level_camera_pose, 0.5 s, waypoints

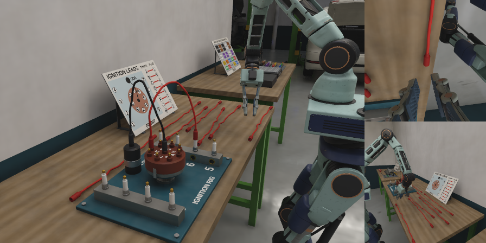R 291 395 1163, -10 80 -59, 99 1 -16, 24. Base. Camera 1328, 0 36 93, 100 0 0
R573599541490580441599501484024 B500500500

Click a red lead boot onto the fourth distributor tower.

R580611543470571436591501459024
